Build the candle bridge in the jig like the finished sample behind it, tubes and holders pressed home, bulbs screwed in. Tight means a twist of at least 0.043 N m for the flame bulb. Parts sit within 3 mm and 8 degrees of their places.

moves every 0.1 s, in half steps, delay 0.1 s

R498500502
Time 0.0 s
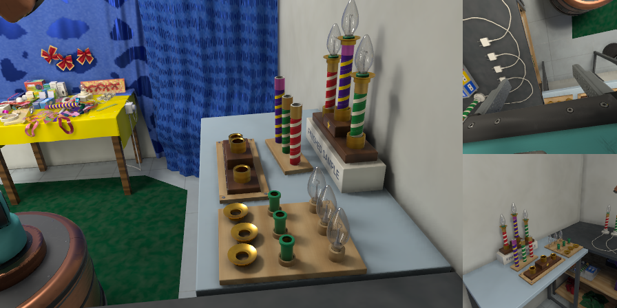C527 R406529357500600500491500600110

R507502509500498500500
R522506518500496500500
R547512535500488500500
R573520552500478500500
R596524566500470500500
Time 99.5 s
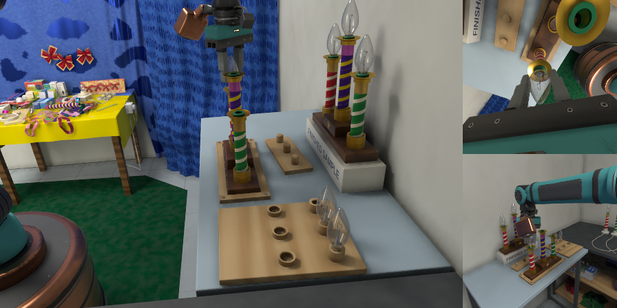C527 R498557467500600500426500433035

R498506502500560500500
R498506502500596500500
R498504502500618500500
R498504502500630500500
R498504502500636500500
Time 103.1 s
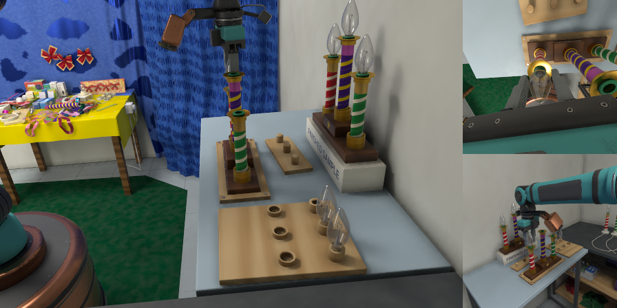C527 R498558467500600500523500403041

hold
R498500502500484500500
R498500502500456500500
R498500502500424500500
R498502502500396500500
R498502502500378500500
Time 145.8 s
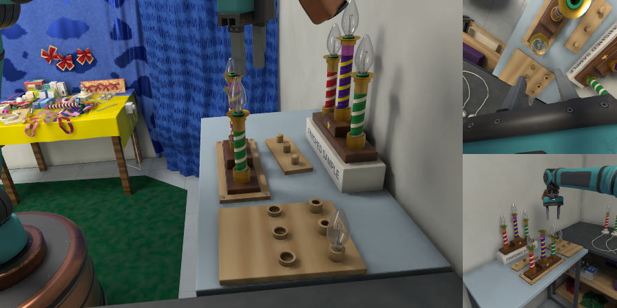C527 R509539414500600500554500584050

R577540397500374500500
R571542395500372500500
R563542392500372500500
R556542387500372500500
R548546384500372500500
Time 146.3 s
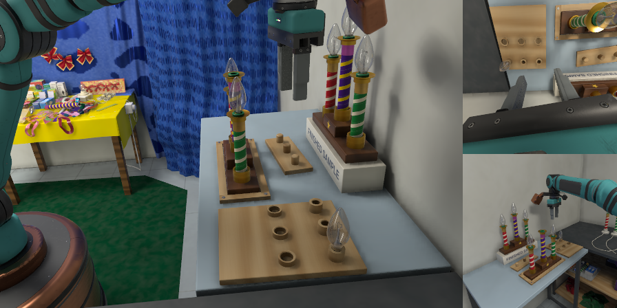C527 R525546392500600500467500594050

R542552384500374500500
R535566393500376500500
R530582407500382500500
R521598428500390500500
R515610449500398500500
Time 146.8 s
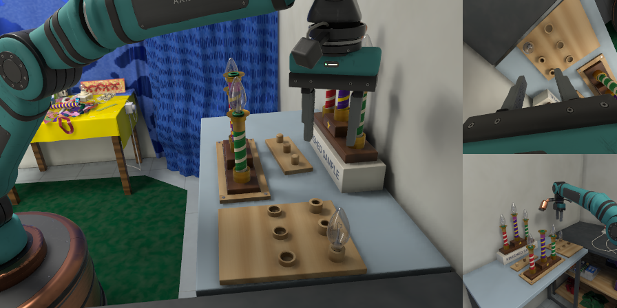C527 R535558369500600500405500532050

R509608471500414500500
R503590486500438500500
R499560494500464500500
R498530500
R498512502
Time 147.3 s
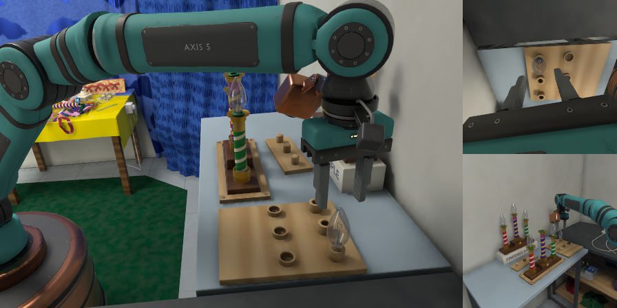C527 R537578361500600500403500476050

hold
hold
hold
R498514502
R498530502
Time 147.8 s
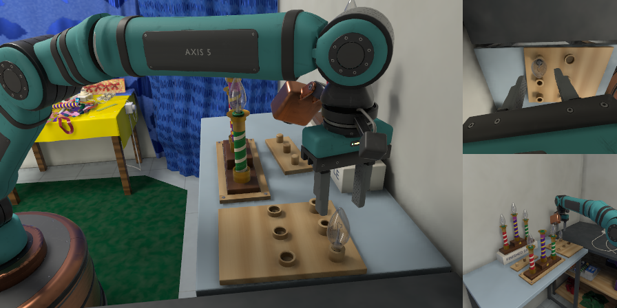C527 R537580361500600501404500474050

R500550502
R498562502500500500497
R498562502
R498554502500500500497
R498536502
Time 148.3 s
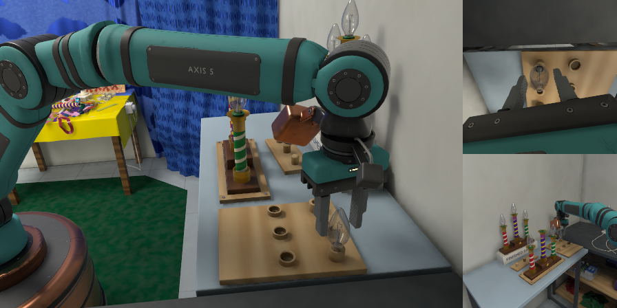C527 R537590361500600500404500474044

R498524502
hold
hold
hold
R498500502500500500497
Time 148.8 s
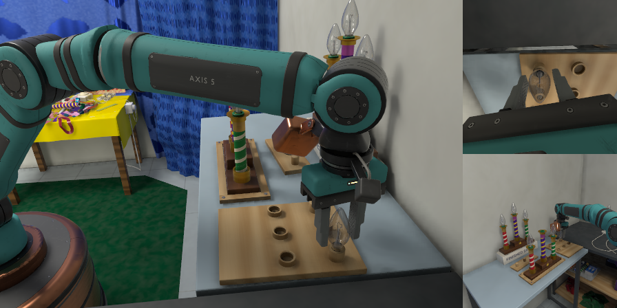C527 R537594361500600501404500474044

hold
R498500502498500500497
hold
R498500502500500500497
hold
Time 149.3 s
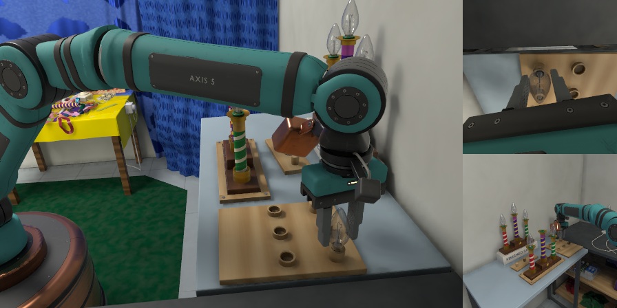C527 R537595361500600500404500474036

R498500502500500500497
hold
hold
hold
R498482502
R498458502
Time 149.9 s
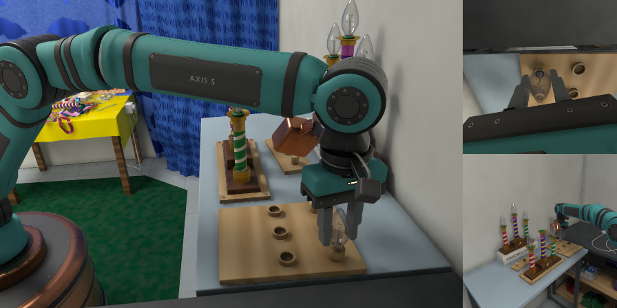C527 R537595361500600500404500474035

R498424504500496498500
R495398512500490498500
R489384531500480500500
R485382553500472500500
R478392578500468500500
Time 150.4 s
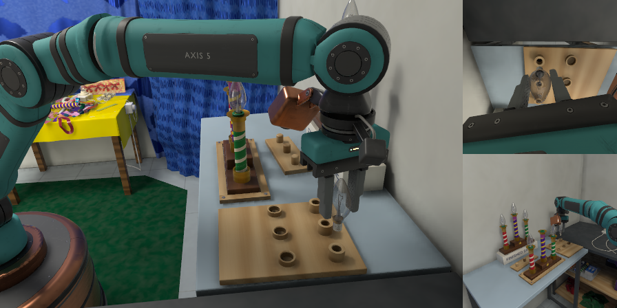C527 R537580363500600500405500469035

R472406596500464500500
R468422613500462500500
R466436619500460500500
R463442625500460500500
R459444624500458500500
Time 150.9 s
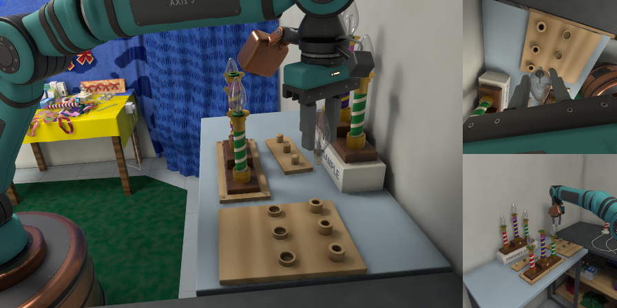C527 R532560382500600500416500445035

R455446624500458500500
R449446621500458500500
R444448619500458500500
R440446618500458500500
R436446616500458500500
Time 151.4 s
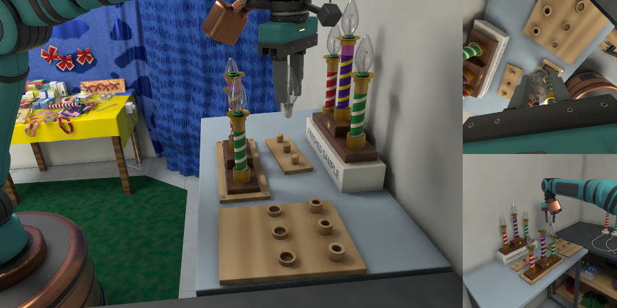C527 R523549407500600500436500423035

R432446614500460500500
R428448611500462500500
R426450609500464500500
R429454603502468500500
R436462596502472502500
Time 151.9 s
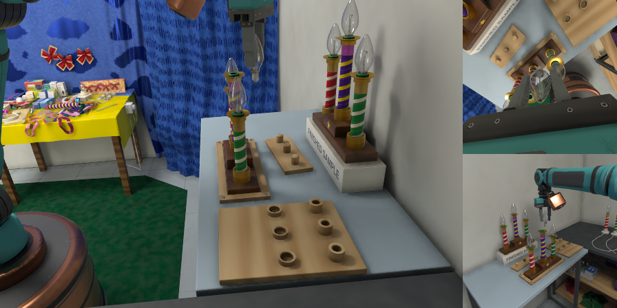C527 R509538431500600500461500408035

R452480572502480502500
R469496549500488500500
R483504524
R491504511500498500500
hold
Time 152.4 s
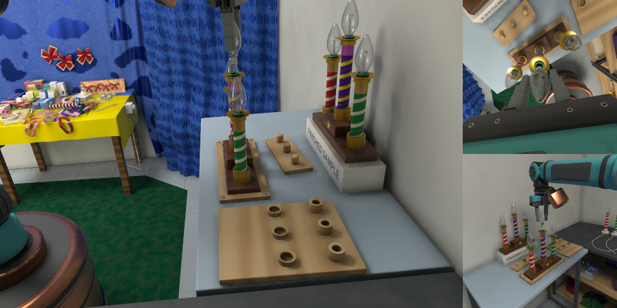C527 R500534445500600500474500403035

hold
hold
hold
R496508502
R496518502
R496524502
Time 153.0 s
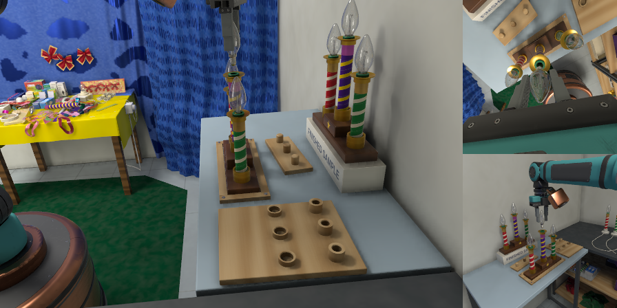C527 R500534445500600500475500403035

R498526502
R498528502
R498530502
R498528502
R498524502
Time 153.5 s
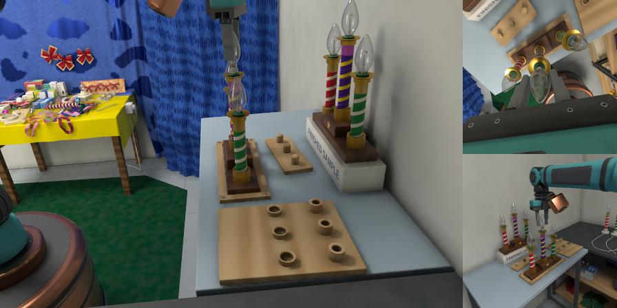C527 R499540445500600500475500403035

R498514502
hold
hold
R498504502500528500500
R498504502500560500500
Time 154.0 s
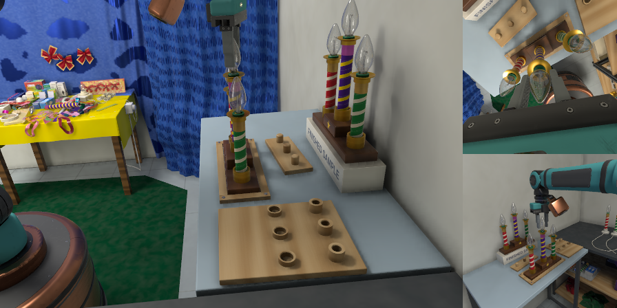C527 R499542445500600500475500403035

R498504502500596500500
R498504502500616500500
R498504502500628500500
R498504502500634500500
R498504502500636500500
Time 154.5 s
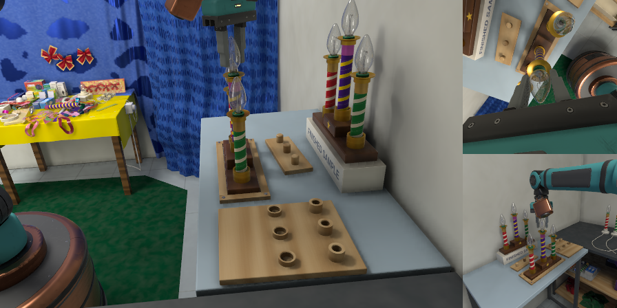C527 R499543445500600500423500437035

R498504502500636500500
R498502502500636500500
R498502502500636500500
R498502502500636500500
R496502502498634500500
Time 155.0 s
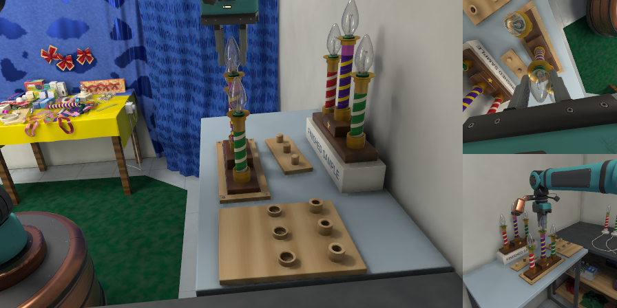C527 R499543445499600500404499529035

R496502502498634498500
R498502502498634498500
R498502502498634498500
R498502502498634500500
R498502502498634500500
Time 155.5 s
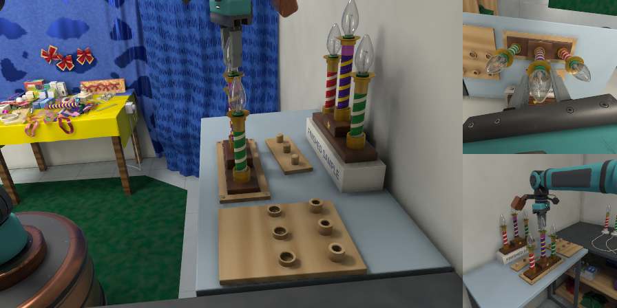C527 R499543445500600501471499596035

R498502502498634500500
R498502502498634500500
R498500502498634500500
R498500502498634500500
R498500502498632502500
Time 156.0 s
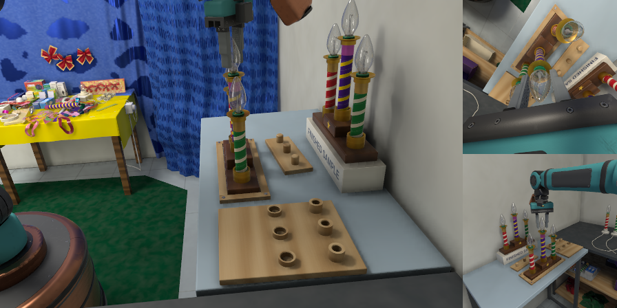C527 R499543445500600501563499578035

R496500502496632502500
R496500502496632502500
R496500502496632502500
R498500502498634502500
R498500502500634502500
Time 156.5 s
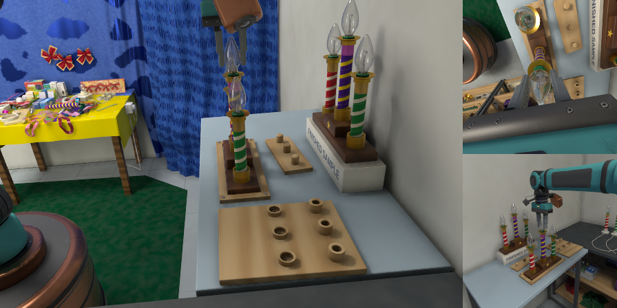C527 R499543445501600500600499492035

R498500502500634502500
R496500502500634502500
R498500502500630502500
R498500502500612502500
R498500502500588502500
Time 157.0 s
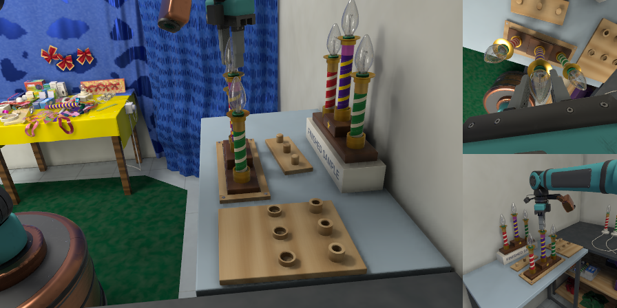C527 R499543445500600499550499413035

R498498502500554502500
R498498502500528500500
hold
hold
hold
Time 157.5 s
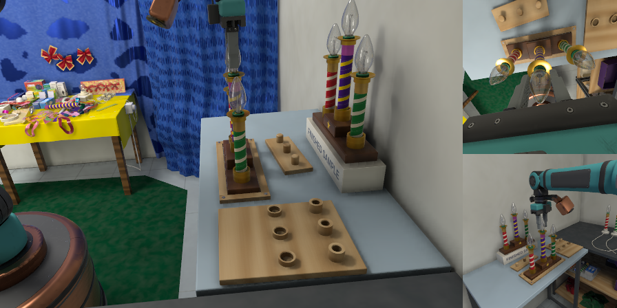C527 R499543445499600499511500401035

hold
R498498502502500498506
hold
hold
R498502502
